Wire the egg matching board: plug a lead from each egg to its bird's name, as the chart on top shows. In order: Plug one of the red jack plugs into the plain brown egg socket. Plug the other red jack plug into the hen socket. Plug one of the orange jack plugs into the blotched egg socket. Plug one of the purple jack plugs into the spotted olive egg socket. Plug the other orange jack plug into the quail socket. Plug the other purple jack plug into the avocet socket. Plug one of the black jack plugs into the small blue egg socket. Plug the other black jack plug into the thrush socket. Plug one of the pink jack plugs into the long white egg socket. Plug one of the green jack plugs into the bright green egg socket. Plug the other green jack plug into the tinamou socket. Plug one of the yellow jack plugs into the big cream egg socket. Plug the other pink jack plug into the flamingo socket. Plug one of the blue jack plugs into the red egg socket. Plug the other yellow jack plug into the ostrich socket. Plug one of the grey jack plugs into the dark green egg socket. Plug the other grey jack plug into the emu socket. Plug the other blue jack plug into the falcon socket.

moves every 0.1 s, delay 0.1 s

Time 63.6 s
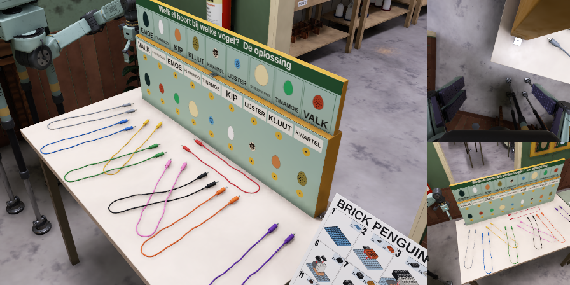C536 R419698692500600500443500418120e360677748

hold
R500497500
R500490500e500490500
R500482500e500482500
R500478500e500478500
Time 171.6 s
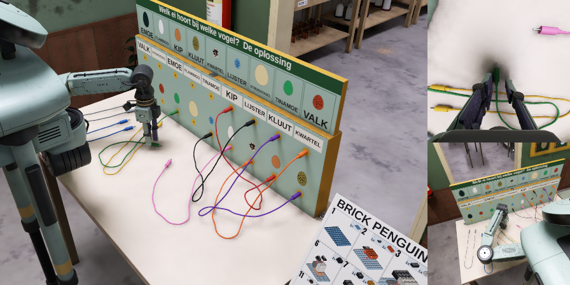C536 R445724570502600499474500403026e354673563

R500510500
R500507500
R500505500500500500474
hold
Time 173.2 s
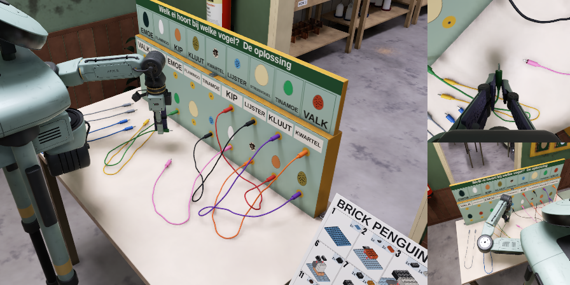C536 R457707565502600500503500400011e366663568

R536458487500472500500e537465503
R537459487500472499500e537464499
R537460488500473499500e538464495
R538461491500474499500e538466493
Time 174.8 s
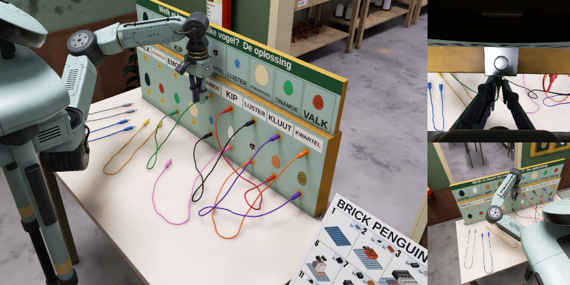C536 R492676560502600501565499424011e403636566

R505500504e506505502
R504499504e505502501
R505500504501500499500
R506500505
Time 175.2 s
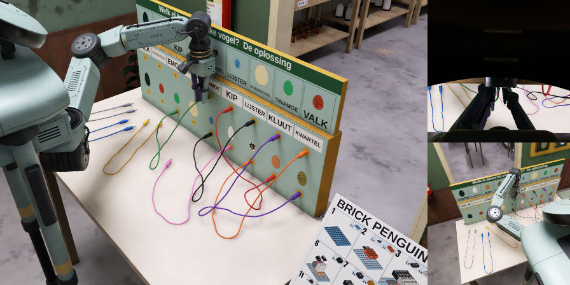C536 R493676561502600501565499424011e405639567

R506500505502500499500
R508500506502500498500
R507500506
R506499505
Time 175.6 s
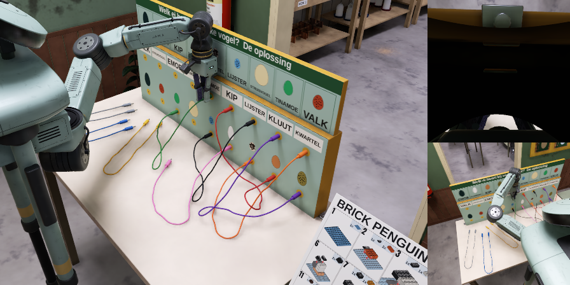C536 R495676563503600502565500424011e407639567

hold
R506500505
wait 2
R502500502501500498500
R499500499500500499500
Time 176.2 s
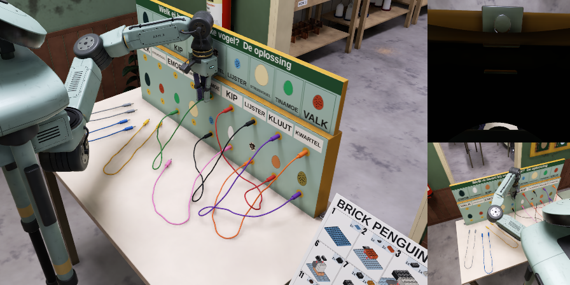C536 R495676563502600502565500424011e407639567

R498500499
R499500499500500500514
hold
hold
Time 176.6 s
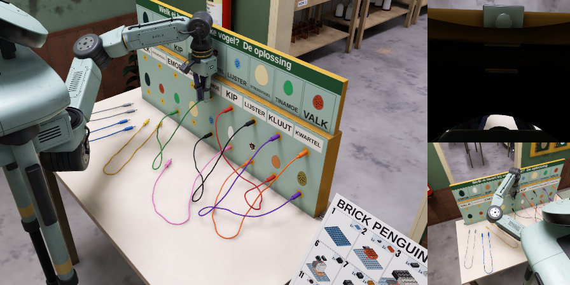C536 R495676563503600502565499424013e406640568

hold
hold
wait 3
R497493501
R493487504
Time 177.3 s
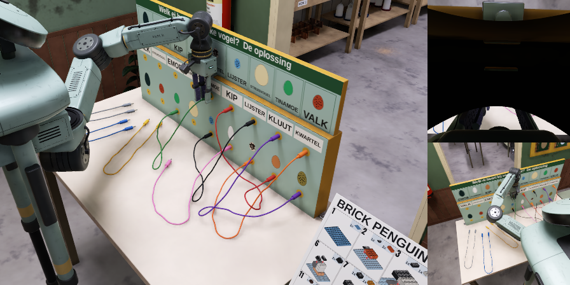C536 R495676562503600502565499424026e406640568

R482487511500498500500e484494498
R471495518500497500500e471498499
R463508523500494499500e461506502
R460519526501491499500e456512502
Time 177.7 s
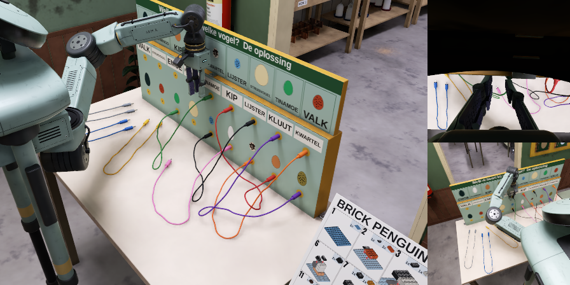C536 R488672567503600502567500426026e400638567

R460527526501490499500e457516501
R462530526501490500500e459518500
R463533525501490500500e462518498
R465534525502490499500e463518496
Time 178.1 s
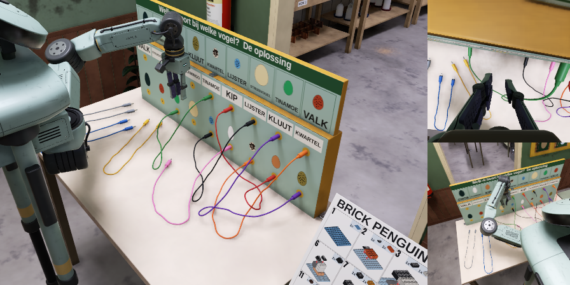C536 R471682578504600504576499436026e382644568

R465534524502490499500e465520495
R464534525501490500500e466518493
R465534525501490500500
R466533525502490499500
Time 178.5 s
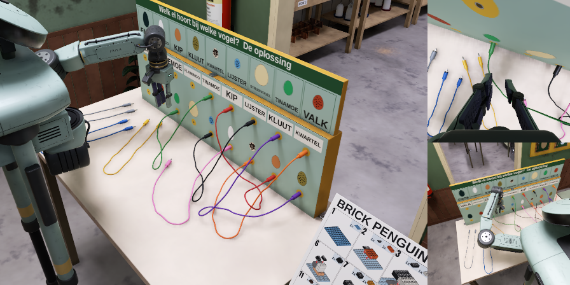C536 R458694587505600506584499446026e367652566

R465533525502490499500
R466533524502491500500e476516490
R469532522501493500500e480516491
R475528518501496500500e485515493
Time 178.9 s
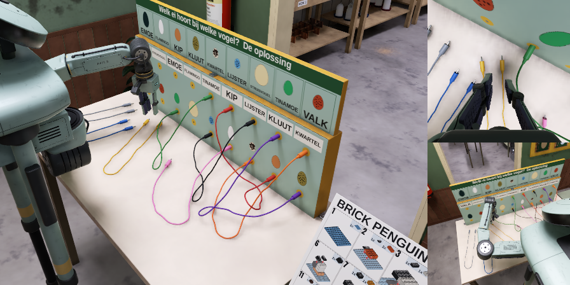C536 R442711599505599509592500460026e355661562

R484523512501498500500e489513495
R492517506e496506498
R497510502e498503499
hold
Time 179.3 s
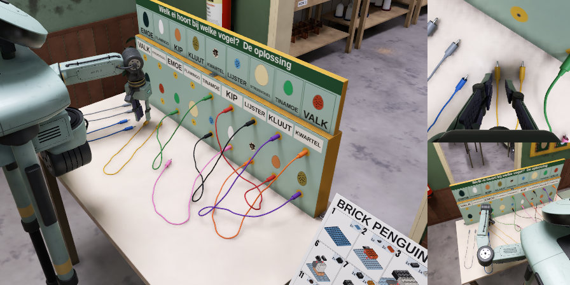C536 R434721604504599510593500464026e350666559

hold
R500499500
R500500500
R500506500
R500511500500499500500
